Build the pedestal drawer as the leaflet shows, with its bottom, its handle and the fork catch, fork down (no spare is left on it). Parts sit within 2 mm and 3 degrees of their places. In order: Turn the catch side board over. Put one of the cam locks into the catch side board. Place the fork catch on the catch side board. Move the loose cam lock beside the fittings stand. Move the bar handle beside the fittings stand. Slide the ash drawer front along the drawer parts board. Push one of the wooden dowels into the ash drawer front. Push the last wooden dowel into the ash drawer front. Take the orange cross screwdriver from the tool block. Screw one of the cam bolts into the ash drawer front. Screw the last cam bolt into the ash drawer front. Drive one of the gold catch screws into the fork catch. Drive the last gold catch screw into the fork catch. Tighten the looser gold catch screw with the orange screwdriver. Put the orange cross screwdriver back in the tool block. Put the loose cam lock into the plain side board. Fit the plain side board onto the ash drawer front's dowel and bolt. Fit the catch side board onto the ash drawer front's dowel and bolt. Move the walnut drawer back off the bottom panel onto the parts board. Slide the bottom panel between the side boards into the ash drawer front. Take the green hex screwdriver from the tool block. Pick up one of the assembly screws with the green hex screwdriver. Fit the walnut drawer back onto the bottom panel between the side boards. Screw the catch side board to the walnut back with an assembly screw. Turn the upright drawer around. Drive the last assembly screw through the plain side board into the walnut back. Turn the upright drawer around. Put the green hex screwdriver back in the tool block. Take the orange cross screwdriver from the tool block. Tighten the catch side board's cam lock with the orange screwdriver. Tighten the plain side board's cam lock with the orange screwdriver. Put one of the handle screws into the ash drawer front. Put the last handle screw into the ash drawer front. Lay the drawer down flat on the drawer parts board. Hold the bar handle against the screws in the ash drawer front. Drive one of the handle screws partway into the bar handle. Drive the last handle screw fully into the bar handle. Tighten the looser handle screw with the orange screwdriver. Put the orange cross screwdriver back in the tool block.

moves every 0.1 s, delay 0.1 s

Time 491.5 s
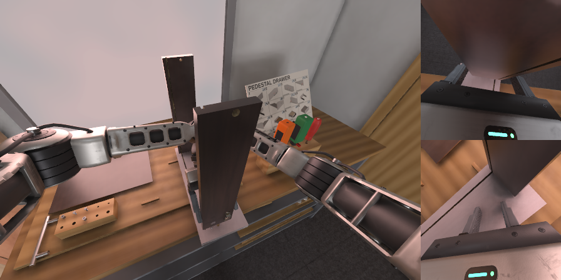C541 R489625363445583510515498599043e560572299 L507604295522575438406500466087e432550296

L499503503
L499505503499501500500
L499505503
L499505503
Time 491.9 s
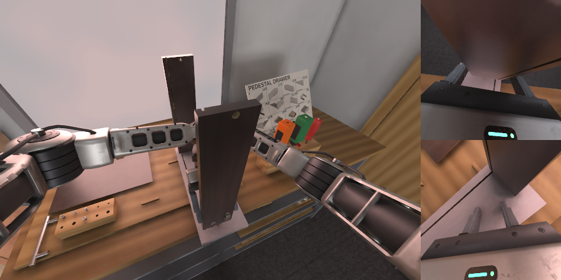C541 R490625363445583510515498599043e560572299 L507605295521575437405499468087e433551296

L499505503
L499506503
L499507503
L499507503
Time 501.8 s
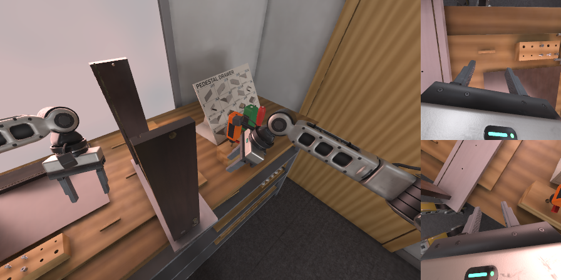C542 R517605337446584508515500599044e599569284 L416604309508594468408494461066e383539263

L461505521516497509500
L461505521516497509500
L461505521516497509500
L461505521517497509500
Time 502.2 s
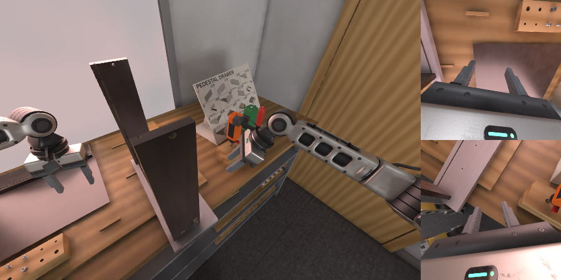C542 R517605337446584508515500599044e599569284 L399607318496600492411492455066e379537256

L461504521517498509500
L460504520516498509500
L460504520516497509500
L461503521517497509500
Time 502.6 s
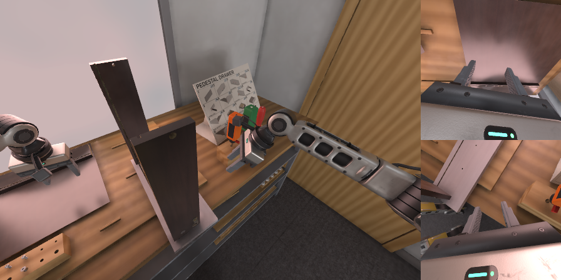C542 R517605337446584508515500599044e599569284 L379609328480596519414493449066e376538249

L461502521517497508500
L461502521517497508500e498499494
L461502520516497509500e500501499
L461502520516497509500
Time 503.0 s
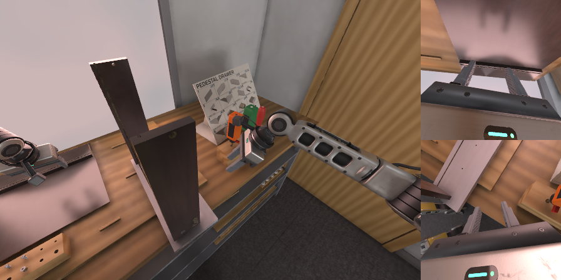C542 R517604337446584508515500599044e599569284 L364610336469587539417495444066e375538247

L461503519517497509500
L462502519516497509500
L465501519515498508500
L474501514512498506500
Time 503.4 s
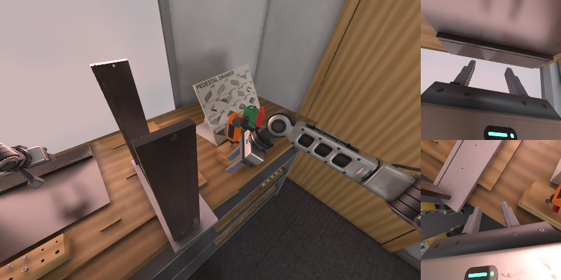C542 R517605337446584508515500599044e599569284 L345611346455568558420499440066e377543249

L484501508508498504500
L493500504
hold
hold
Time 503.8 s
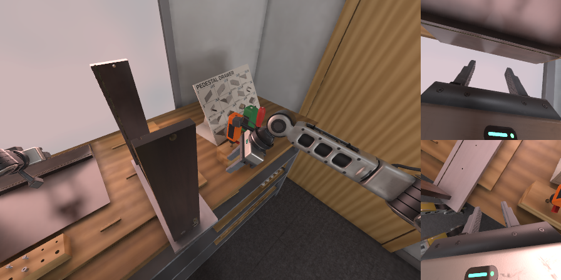C542 R517605337446584508515500599044e599569284 L341611348452562562421500438066e377545250

L500500500
L500501500
L500508500
L500516499
L501524499
L501527499
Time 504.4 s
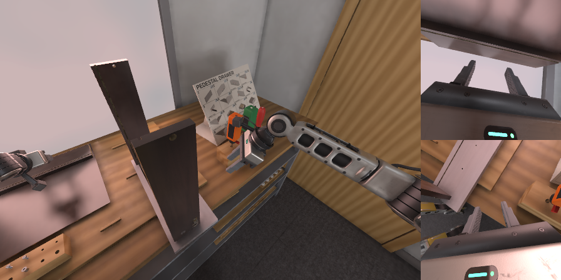C542 R517605337446584508515500599044e599569284 L341616348452562562421500438066e378547251

L501522498
L502514497
L506507493
L510504487
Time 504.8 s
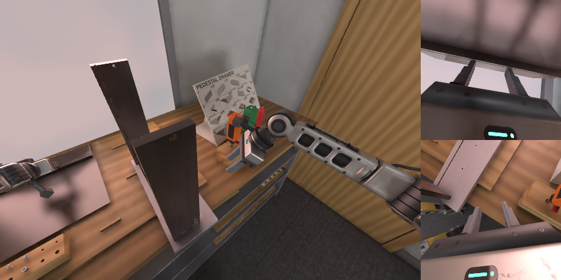C542 R517605337446584508515500599044e599569284 L341624347452562562421500438066e380552253

L514503480
L518503476
L520503475
L520503475
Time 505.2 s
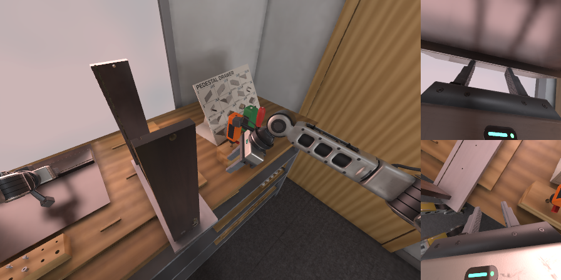C542 R517605337446584508515500599044e599569284 L348624338451562562421500438066e377550246

L519503475499501500500
L519503475
L519503475
L519503475499500499500
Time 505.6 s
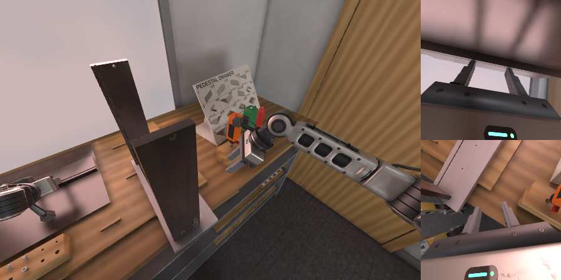C542 R517605337446584508515500599044e599569284 L357624327452561563421500439066e374547236

L519503474
L519503474
L519503476
L518503477
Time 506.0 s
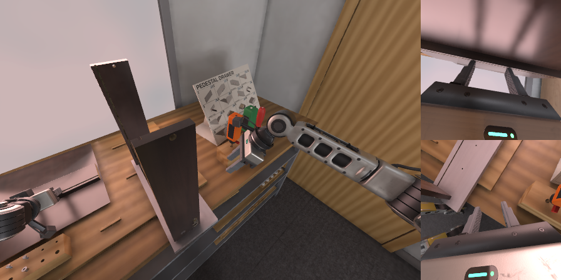C542 R517605337446584508515500599044e599569284 L364624317452561563421500439066e373544231

L514503482
L508503488
L504503494
hold
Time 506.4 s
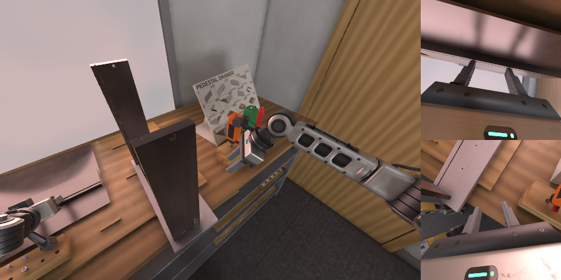C542 R517605337446584508515500599044e599569284 L369624311452561563421500439066e372543228

hold
L501495498
L501487498
L500478501499498498500
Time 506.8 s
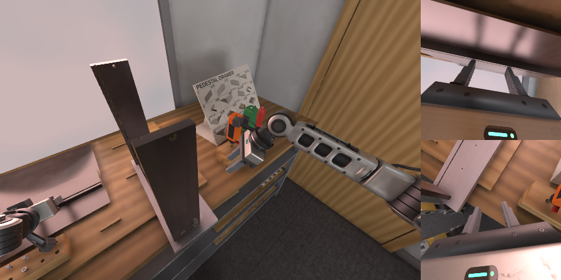C542 R517605337446584508515500599044e599569284 L370622311452562562421500439066e372542227

L503476503499496496500
L504483505498492494500
L506494507498489491500
L508500509498488489500
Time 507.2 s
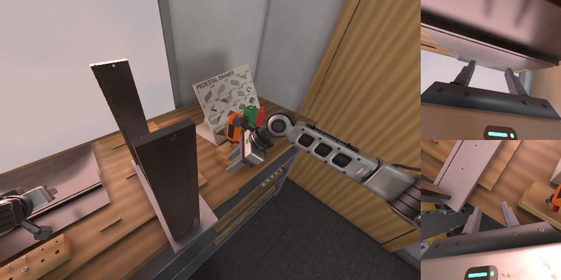C542 R517605337446584508515500599044e599569284 L371614313452568555428506430066e372539227

L508501509497487489540
L508502509497487489540
L508502509498487488535
L508502509498487488500
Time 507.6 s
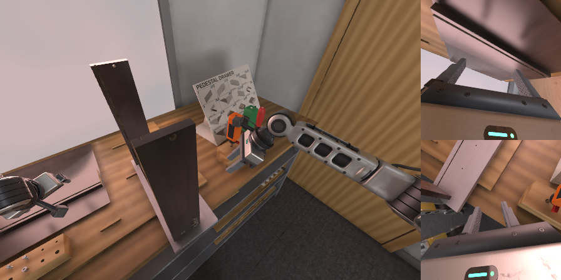C542 R517605337446584508515500599044e599569284 L375615316454577544443513419110e373542231

L509502509498487488500
L509501509498488487500e502502514
L509501509499488487500e502500514
L509501509499488487500
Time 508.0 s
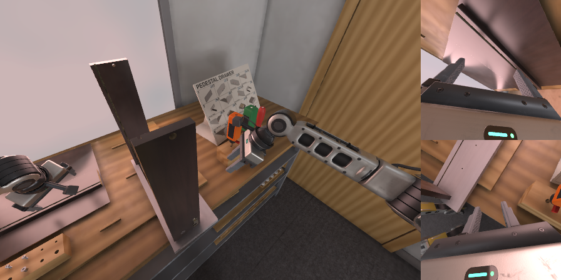C542 R517605337446584508515500599044e599568284 L378615320463586534463520409110e374543238

L509502509499488487500
L510502509499488486500
L510501509499489486500
L510501510499489486500
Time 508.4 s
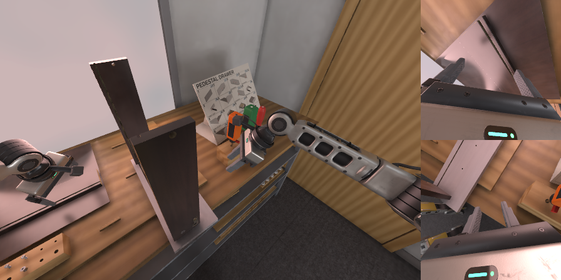C542 R517604337446584508515500599044e599569284 L383615324476593527485524404110e375544243

L510500510500489486500
L510500510500489486500
L510500510500489485500
L510501510500490485500
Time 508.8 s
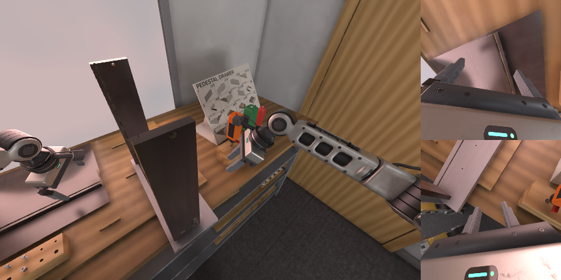C542 R517604337446584508515500599044e599569284 L387616329492597523507524403110e376545247

L509501510501490486500
L510500510501490486500
L510499510501490485500
L510500510501491484500
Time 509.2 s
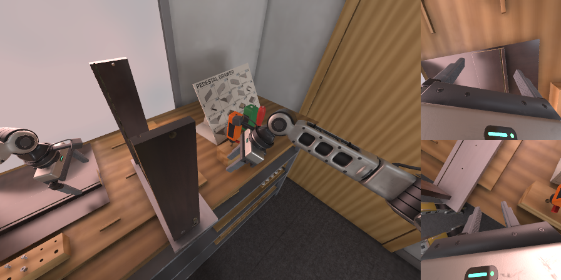C542 R517604337446584508515500599044e599569284 L392616333511596524527521406110e378547249

L510500511501491485500
L509499511501491485500
L510498511502491485500
L510499510502491484500
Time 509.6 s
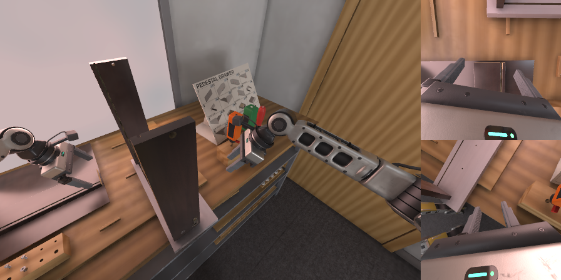C542 R517604337446584508515500599044e599569284 L396615338529591529544514411110e379550251

L509499510502491484500
L509498511502492485500
L509498510502493486500
L506499507502495489500
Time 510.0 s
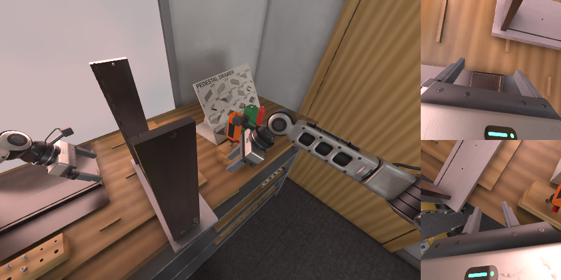C542 R517604337446584508515500599044e599569284 L400615343547580537559503419110e381554253

L503499505501496493500
L502500502
hold
hold
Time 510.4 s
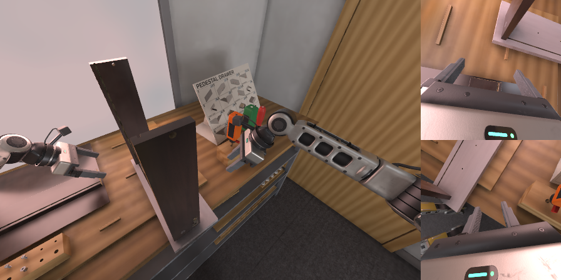C542 R517604337446584508515500599044e599569284 L402614344551577539562500421110e382556253

hold
hold
L500507500
L500516500e503504503
L500525500500499500500e505507504
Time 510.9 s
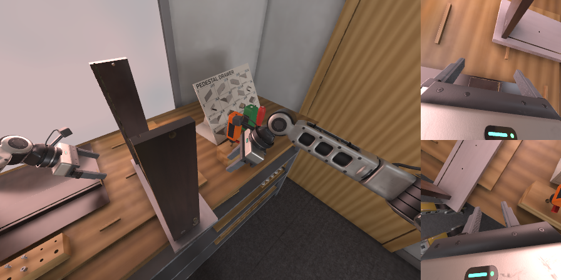C542 R517604337446584508515500599044e599569284 L402618344551577539561500421110e382557253

L499527500
L500523499
L500514499
L497507497500501500500
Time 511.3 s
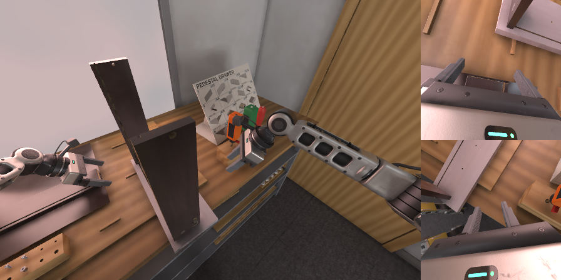C542 R517604337446584508515500599044e599569284 L402627344550577540562500422110e384560255

L495503494500502500500
L493501489500503500500
L491500486500503500500
L490500485500504500500
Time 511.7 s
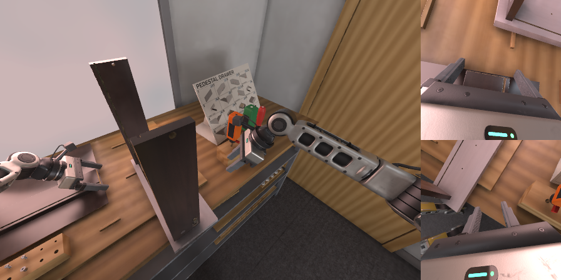C542 R517605337446584508515500599044e599569284 L399628341552576538560500420110e384561254

L490500484500504500500
L489500484500504500500
L489500484500504500500
L489500485500504500500
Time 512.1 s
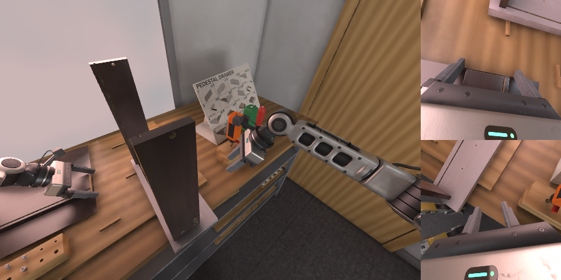C542 R517605337446584508515500599044e599569284 L395628334554576535555500416110e382560250

L490500484500504500500
L490501485500504501500
L490501486499504501500
L492501489
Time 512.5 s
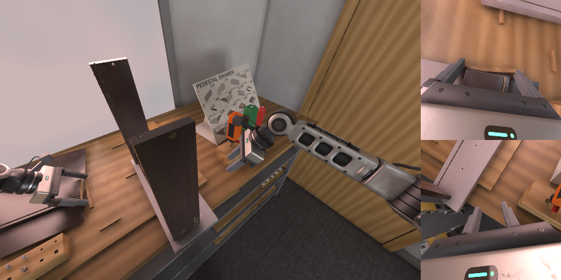C542 R517604337446584508515500599044e599569284 L390628327556576531548500413110e380559246

L495501493500501500500
L498501496500501500500
hold
hold
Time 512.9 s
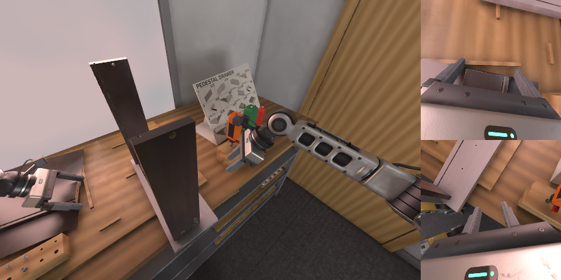C542 R517605337446584508515500599044e599569284 L389628325557576531547500412110e380558245

L500499500
L501494501
L500484501
L498475500499500501500
L488474494497500504500
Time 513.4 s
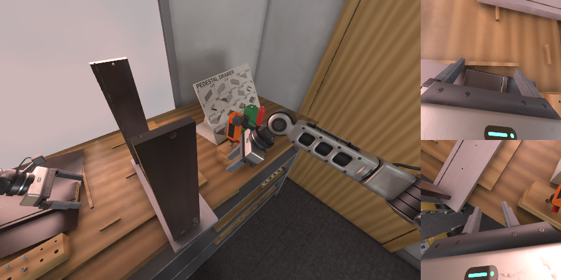C542 R517604337446584508515500599044e599569284 L389625325557576531547500412110e379557244

L476478487496500508500
L464487481494500512500e492479492
L457496478492500515495e495485494
L454499477491500516500e497490495
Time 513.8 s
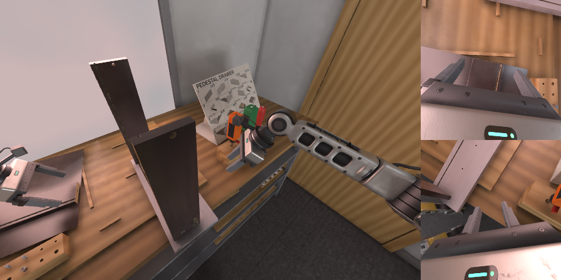C542 R517604337446584508515500599044e599569284 L379616320547584525547500412110e375549240

L453499476491500516500e497491497
L453498477491500517500
L453498476491500517500
L454498477491500516500
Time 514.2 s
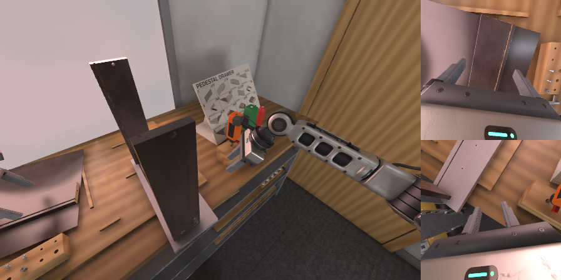C542 R517604337446584508515500599044e599569284 L356614308521597512547500412105e374544238

L457498478492500515500
L468499483494500511500
L478499490496500508500
L489499496
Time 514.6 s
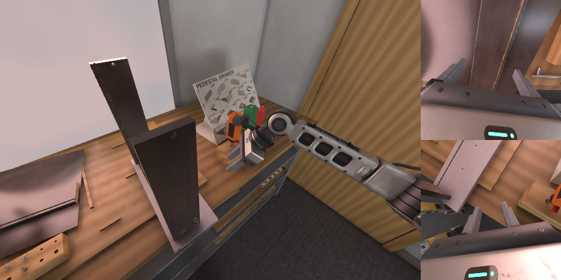C542 R517604337446584508515500599044e599569284 L341614300504600502547500412105e374543238

L497500499
hold
hold
L501507501
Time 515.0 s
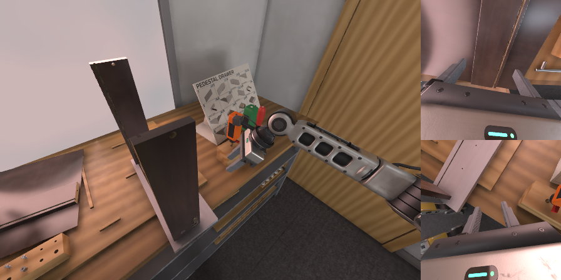C542 R517604337446584508515500599044e599569284 L338614299500600500547500412105e374543238

L500515501
L500522501
L500526501500501501500
L500524501
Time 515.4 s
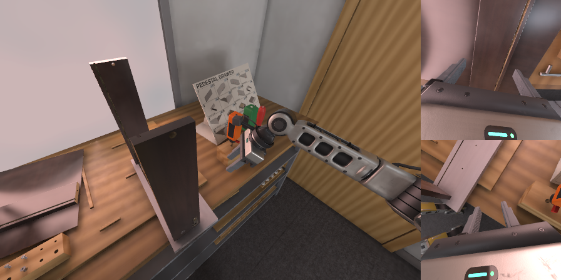C542 R517604337446584508515500599044e599569284 L338622299500600500547500412105e375547241

L500519501
L500512500
L500507500
hold
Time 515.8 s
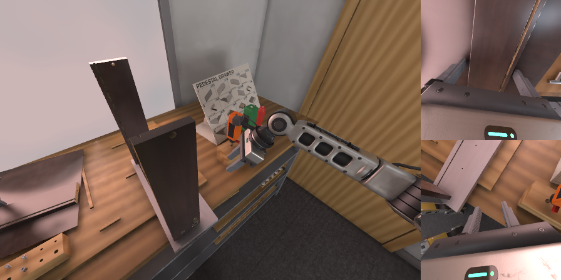C542 R517604337446584508515500599044e599569284 L338629299499600500547500411105e376550243

hold
hold
L500500500500500500461
hold
hold
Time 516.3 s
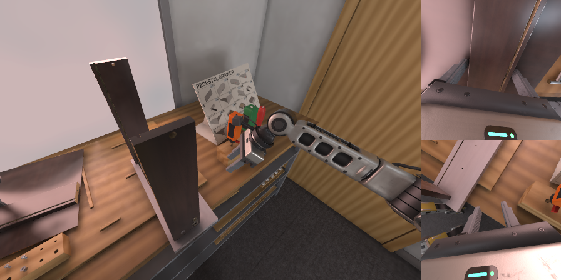C542 R517604337446584508515500599044e599569284 L338629299499600500546500411087e376550243

hold
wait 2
R505498495 L500492500
R512496490 L501483500
R521492482 L507472500
